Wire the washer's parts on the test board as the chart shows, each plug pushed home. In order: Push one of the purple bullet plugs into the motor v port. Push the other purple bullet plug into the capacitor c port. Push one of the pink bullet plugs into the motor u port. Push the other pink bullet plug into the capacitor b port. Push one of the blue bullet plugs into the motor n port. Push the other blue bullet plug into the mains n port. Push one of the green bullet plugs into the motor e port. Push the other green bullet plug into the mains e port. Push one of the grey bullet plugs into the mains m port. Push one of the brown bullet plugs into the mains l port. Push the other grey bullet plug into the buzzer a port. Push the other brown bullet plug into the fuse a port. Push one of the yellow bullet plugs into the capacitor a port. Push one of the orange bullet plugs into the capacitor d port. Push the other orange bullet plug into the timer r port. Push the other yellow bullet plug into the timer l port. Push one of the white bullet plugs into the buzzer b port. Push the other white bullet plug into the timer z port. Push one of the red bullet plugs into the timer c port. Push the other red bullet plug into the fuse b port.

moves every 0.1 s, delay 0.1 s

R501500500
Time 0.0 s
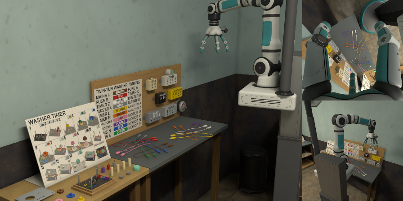C513 R591554848500600500457500410158t500410647i585472647m553573647r447573647l415472647e654481768

Ri502499499l498499499
R501499500i510497495l490497495
Ri519494490l481494490
Ri518494489l482494489
Ri517495487l483495487
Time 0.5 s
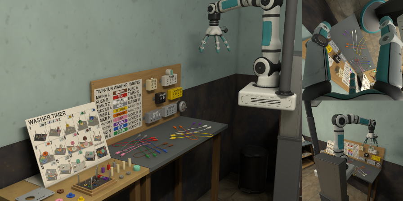C513 R591554847500600500457500410158t500410647i603466638m553573647r447573647l397466638e654481768

hold
Ri509497492l491497492
hold
Ri504498496l496498496
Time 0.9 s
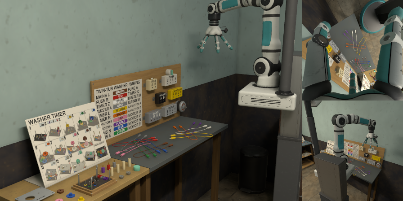C513 R591554847500600500457500410158t500410647i611464631m553573647r447573647l389464631e654481768

R500510500t500504500m498497500r502497500
R500526499t500507500m496494500r504494500
R497540497500501500500t500510500m494492500r506492500
R494549495t500510500m494492500r506492500
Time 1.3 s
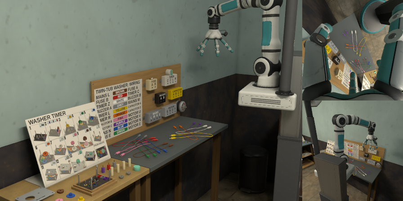C513 R591562847500600500457500410152t500416647i612463630m549568647r451568647l388463630e653481768

R491554492501502500500t500508500m494492500r506492500
R488555490501503500500t500506500m494492500r506492500
R484554487501503501500t500505500m494491500r506491500
R481552484501504501500t500506500m494491500r506491500
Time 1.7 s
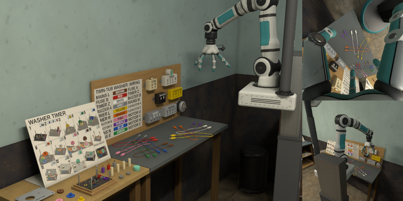C513 R586585843501600500454501411128t500427647i612463629m542558647r458558647l388463629e649482773

R479550481501505500500t500507500m494491500r506491500
R477549480501505500500t500508500m493491500r507491500
R475548479501505500500t500508500m493491500r507491500
R474546477501505500500t500508500m493491500r507491500
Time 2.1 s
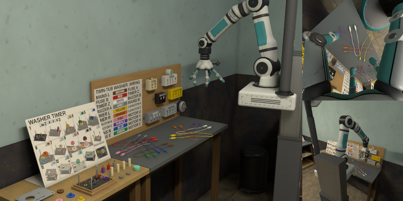C513 R575610834502600502447503415101t500437647i612463629m533545647r467545647l388463629e636484782

R472544476501505501500t500508500m493491500r507491500
R471542475501506501500t500508499m493491496r507491496
R470541474501507500500t500508499m493491492r507491492
R469540474500506500500t500509500m494491489r506491489
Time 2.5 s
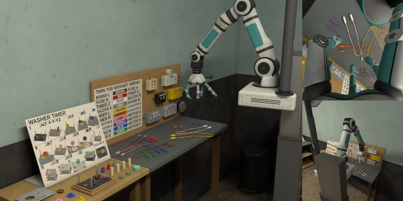C513 R564627824503600503441504420078t500446646i612463629m525535645r475535645l388463629e624489786

R468539473500506500500t500510499m494491490r506492490
R468539473501507500500t500511494m494492493r506492493
R468539472501507501500t500511491m497496497r503496497
R468538472501506501500t500511489m498498499r502497499
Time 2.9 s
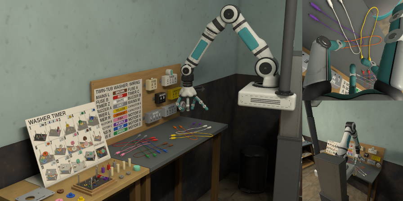C513 R547647811504600504432506427049t500461641i612463629m517524633r483524633l388463629e601502787

R470537474500506500500t500510492m499498500
R472536477500506500500t500507498m498497499r502498499
R478533482500505500500t500506499i496502503m495492495r505493495l504502503
R486528488500503501500t500497500i501500500m500500499r500499500l499500500
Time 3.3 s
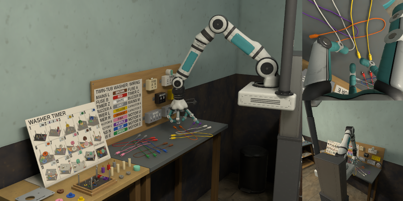C513 R536662801506600505427507432039t500471634i612463630m516522632r484522632l388463630e589512785

R493518494t500499498m501502501
R498507498t500504497i502499498m501501501r499501501l498499498
Rt500503499i501500499m501502501r499502501l499500499
R502499501500500500500m501501501
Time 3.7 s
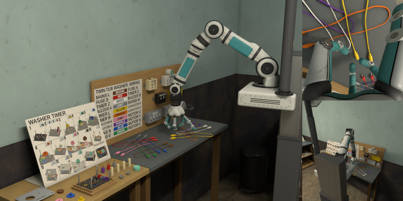C513 R533669798505600504425507434036t500473632i612463629m515521632r485521632l388463629e583520784

R501499501
hold
R501499500500504500500
R502500499500509500500
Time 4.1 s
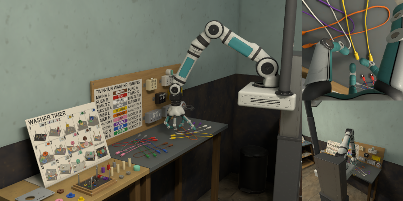C513 R533669798505600505425507434038t500473632i613464629m516522633r484522633l387464629e583520784

R502500499500512500500
R501501499500515500500
R501501499500516501500
R502501498500516501500
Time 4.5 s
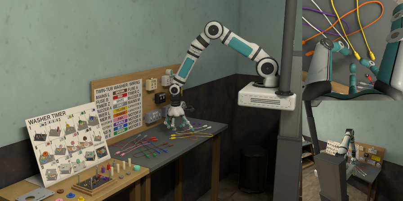C513 R533670798506600503412507453038t500473632i613464629m516522633r484522633l387464629e582520784

R502501498500516500500
R502502498500516500500
R501502499500514500500
R502502500500512500500
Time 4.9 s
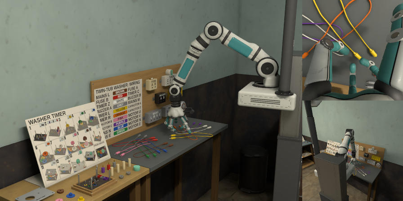C513 R534671797507600502404507473038t500473632i613464629m516522633r484522633l387464629e582521784

R502506500500508500500
R501511500
R501514500
R501515500
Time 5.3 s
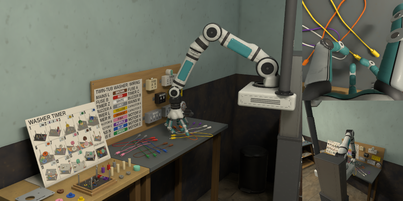C513 R534675797507600502402507482038t500473632i613464629m516522633r484522633l387464629e580525784

R501513500
R501510500
R502506500
R502504501
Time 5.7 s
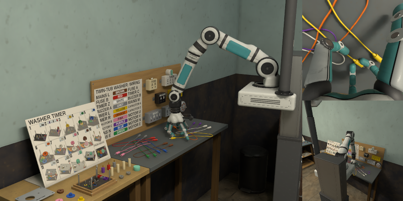C513 R534680796507600502402507482038t500473632i613464629m516522632r484522632l387464629e578528785

hold
hold
Rm500501501
R502501500
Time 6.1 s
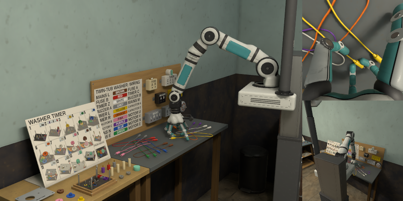C513 R534680796507600502402507482038t500473632i613464629m516521632r484522632l387464629e578528785

Rm500502501r499501501
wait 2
Rt500504500m498498501r502498501
R502500501t500507500m496495501r504495501
R502498501t500505500m494493501r506492501
R502497500t500504500m497497500r503496500
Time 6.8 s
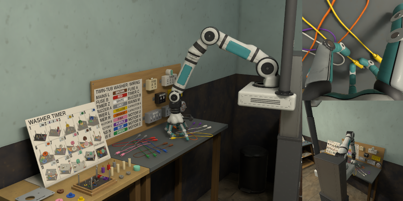C513 R534680797507600502402507482027t500479632i613464629m513517633r487518633l387464629e578528785

R502492500t500504500m497496500r499501500
R502486500t500502500m499499499r501500499
R501482501t500500499i499500501m497498498r503497498l501500501
R501479501t500501498i497501503m496497497r505495497l503501503
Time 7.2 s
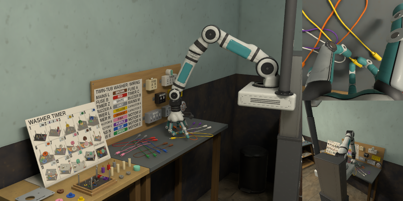C513 R534676796507600502402507482024t500481632i613464629m513515633r487517633l387464629e579526784

R501479500t500503497i494502505m496496497r505495497l506502505
R501482500i494502505m496496497r505496497l506502505
R501488500t500503499i494502505l506502505
Ri494502505m495498498l506502505
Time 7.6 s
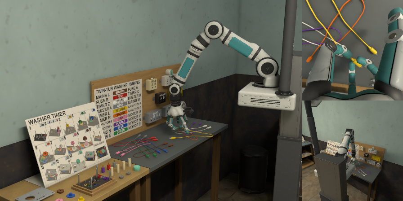C513 R534668796507600502402507482018t500484630i606466635m512512632r488512631l394466635e583519783

Ri494502504m495498498r505498498l506502504
Rt500502499i494502504r505497498l506502504
Ri493502504m495498498l507502504
Ri493502504l507502504
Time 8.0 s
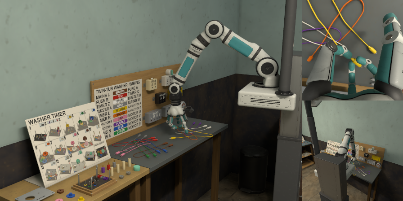C513 R534668796507600502402507482016t500485630i600468639m512512632r488512632l400468639e583519783

Rt500498503i512496491m498503501r502503501l488496491
R502498501
Rt500498503m497503501r503503501
Ri506498495m496502500r504502500l493498495
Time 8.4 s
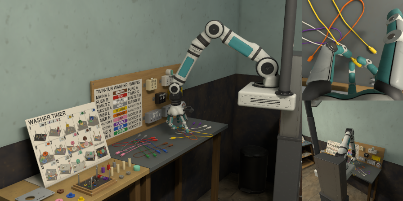C513 R534668797507600502402507482020t500483633i609465632m512514634r488514633l391465632e583519784

Rt500499500i504499497
Rt500500499m495500498r505501499
hold
R501498501r505500498
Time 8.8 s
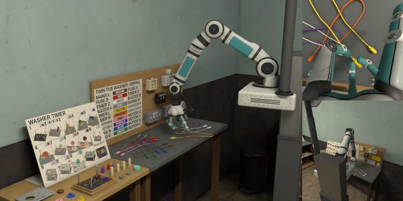C513 R534668797507600502402507482021t500483633i613463629m512515634r488515634l387464629e583519784

R501495501m494499497r506500498
R501489500r506499497
R502481500
R502474500499501501500m494498497
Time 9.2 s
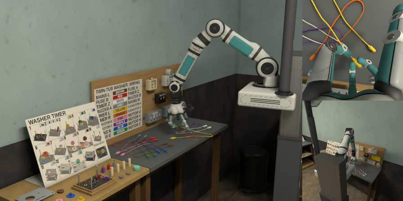C513 R534663797507600502402507482021t500483633i613463629m512515634r488515633l387464629e585516783

R501466499499502503500m493498496r507499497
R500460498499503505500
R499453496499506507500
R498448494499509509500m493498496r507499497
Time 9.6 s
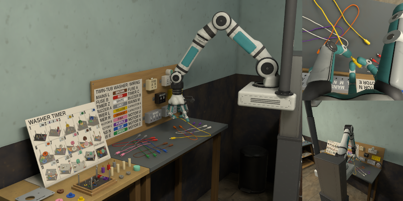C513 R534649796501600500401501486021t500483632i613463629m512515633r488515633l387464629e592508782

R496444492499511511500m492497496r508498497
R496442490499512512500
R495439489500513512500r508498496
R495436489501514513500m491498496
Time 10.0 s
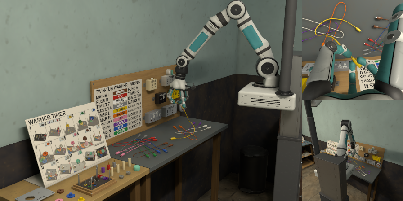C513 R531625792484599501401484503020t500483632i613464629m512514633r489514633l387464629e610493777

R495435489501515514500m491498496r508499496
R495435488502515514500r509499496
R495435489503514513500
R495436490503512512500m490498495
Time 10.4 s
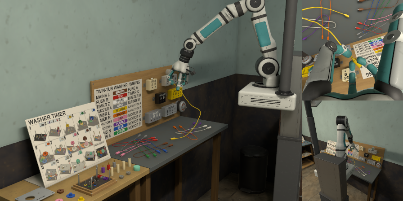C513 R528596787465593509410464523019t500482633i613464629m512514633r489514633l387464629e632484770

R496438491504511511500t500501500
R497441492504509510500
R498444494503507509500r510499496
R499448494503504507500m489497495
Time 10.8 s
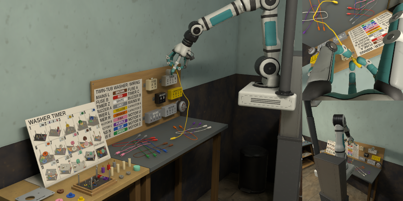C513 R525567783451585521423447535019t500483633i613464629m511514633r489514633l387464629e652481767

R500453490502502505500
R501458485501501503500
R501465481
R500473477r511500496
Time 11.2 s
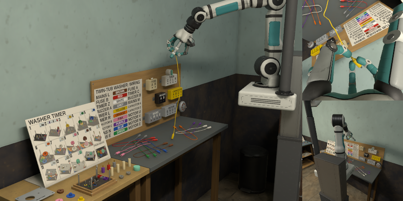C513 R525550777448582524426443535019t500483633i613464629m511514633r489514633l387464629e658481767

R500481476
R500488476m488498494r511500495
R500494476
R500499476
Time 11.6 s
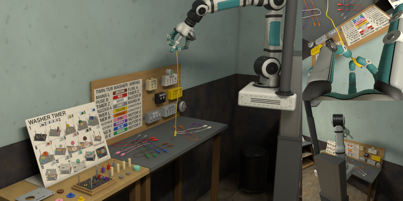C513 R525543765448582524426443535019t500483633i613464629m511514633r489514633l387464629e657481768

R500500476r512500495
R500499476
R501499475
R501500475
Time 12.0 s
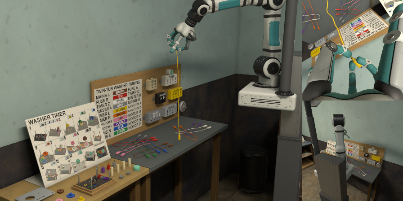C513 R524543754448582524426443535019t500483633i613464629m511514633r489514633l387464629e655481767

R500499477m487498493
R500499480r513500495
R501500485
R501499491
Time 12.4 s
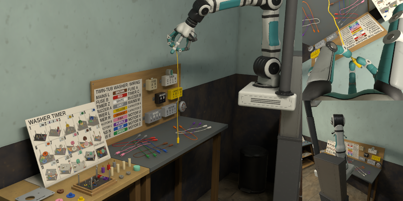C513 R524543745448582524426443535019t500483633i613464629m511514633r489514633l387464629e652481766

R501499496
hold
Rr514500494
Rm487499493
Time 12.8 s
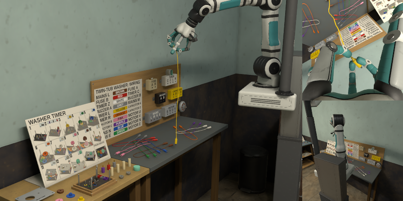C513 R524543743448582524426443535019t500483633i613464629m511514633r489514633l387464629e651481766

Rm486499493
hold
Rr514499494
hold
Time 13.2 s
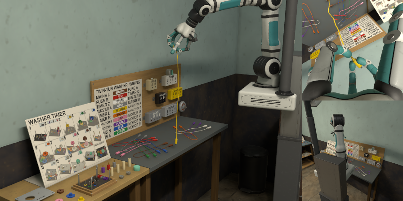C513 R524543743448582524426443535019t500483633i613464629m511514633r489514633l387464629e651481766

Rm486498493r515499494
hold
hold
Rm485498493
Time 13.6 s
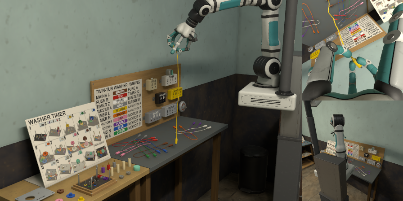C513 R524543743448582524426443535019t500483633i613464629m511514633r489514633l387464629e651481766

Rr515499493
hold
Rm485498492
hold
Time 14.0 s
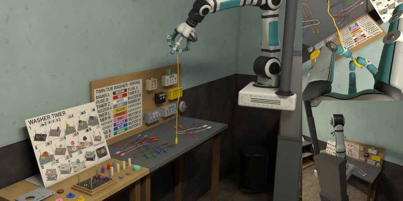C513 R524543743448582524426443535019t500483633i613464629m511514633r489514633l387464629e651481766

Rr516499493
Rm484498492
hold
Rr516499492
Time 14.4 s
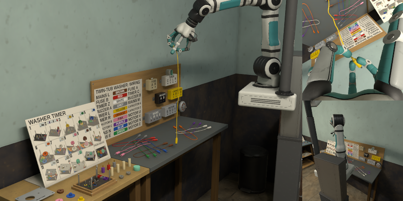C513 R524543743448582524426443535019t500483633i613464629m511514633r489514633l387464629e651481766

hold
hold
R502503502
R503508503
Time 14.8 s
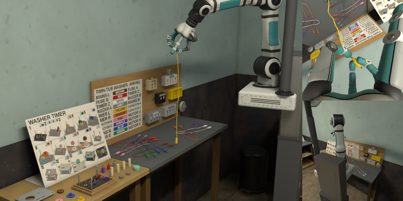C513 R524543743448582524426443535019t500483633i613464629m511514633r489514633l387464629e651481766

R506513508
R510516513500501499500m483498491r517499492
R517513522499503498500
R524509531498505496500
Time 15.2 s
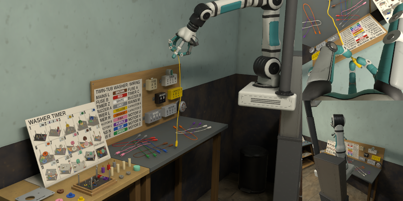C513 R527549747449582524426443536019t500483633i613464629m511514633r489514633l387464629e653481767

R531507540496510493500
R535507546494516489500m483497491r517499491
R537510550490522487500
R538514552487528485500
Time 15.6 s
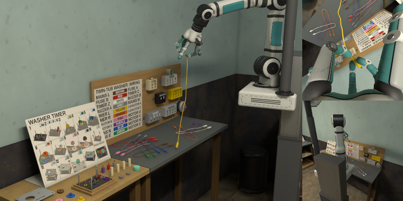C513 R541553765464590526428456553019t500483633i613464629m511514633r489514633l387464629e662481769

R538518553484532485500
R538521553482536486500m482497491
R538525553482539490500
R538529552483541493500r518499491
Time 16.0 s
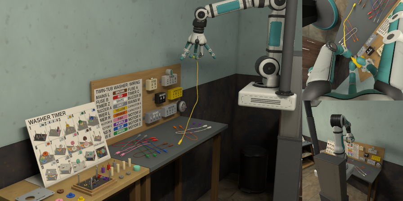C513 R560564790495599509465490593019t500483633i613464629m511514633r489514633l387464629e661481766

R538532550486541496500
R537535548490541499500
R536539546495540500500
R534542544499539500500m482497490
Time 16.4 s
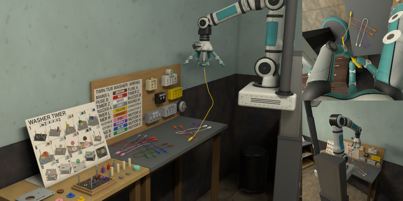C513 R574577809498600493519507598019t500483633i613464629m511514633r489514633l387464629e659481765

R532545541501537500500
R531549539501534500500r518499490
R529552537501529499500
R527554536502524499500r519499490
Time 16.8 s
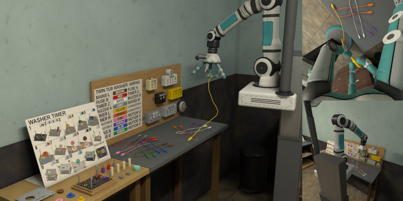C513 R587597826495600494567508574019t500483633i613464629m511514633r489514633l387464629e653481768

R525557533502518500500m481497490
R523559530501512500500
R521562526501506500500
R518563524502502500500
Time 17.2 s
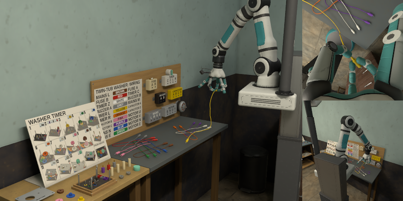C513 R597622840494600495583508556019t500483633i613464629m511514633r489514633l387464629e642484784

R515563520
R512561516t500499500
R509556512
R507551508
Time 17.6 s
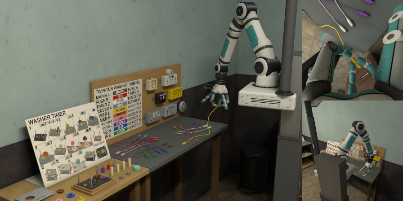C513 R604650848494600495584507554019t500483632i613464629m511514633r489514633l387464629e631495808

R505544506r520499490
R503538504
R502532502
R502527501m480498490
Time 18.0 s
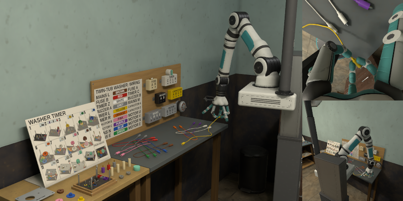C513 R605670851494600496583507555019t500483632i613464629m511514633r489514633l387464629e624510825

R501521500
R500516500t500500501
R500512499m480497489
R501509499
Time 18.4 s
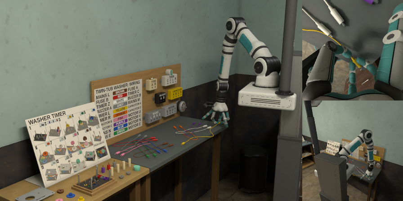C513 R606677851494600496583507555019t500483633i613464629m511514633r489514633l387464629e622516830

R501506500r521499489
R501503500t500499500m481498489r520500489
R500501499t500495500m483501490r518503490
Rt500490500m485505490r515507490
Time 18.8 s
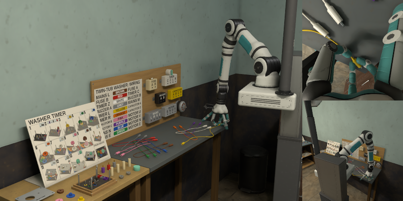C513 R606680851494600497583507555020t500482632i613464629m511515632r489515632l387464629e621519831

Rt500485500m488509491r512510491
Rt500484500m491510492r510511492
Rt500491500m492508494r509509494
Rt500500501m491507495r510508495
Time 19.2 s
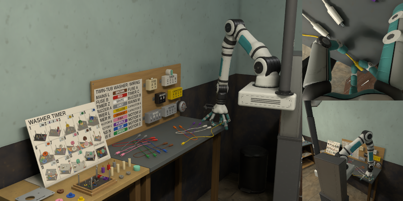C513 R605680851494600497583507555044t500466632i613464629m511525629r489526629l387464629e621519831

R501498499t500504500m493503497r507504497
R500497499m494500499r507501498
R499496498r506499499
R497495497m498496501r501498501
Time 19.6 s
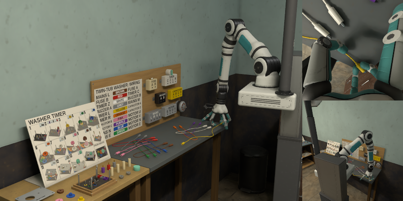C513 R605679851494600497583507555049t500469632i613464629m512531629r489531629l387464629e621518831

R497488497t500504500m502492502r495496502
R498478498t500501500i499500500m505495502r495494502
R499472498t500502499i497501502m504496500r497494500l504501503
R500472498t500505498i494502505m500494499r502492499l506502505
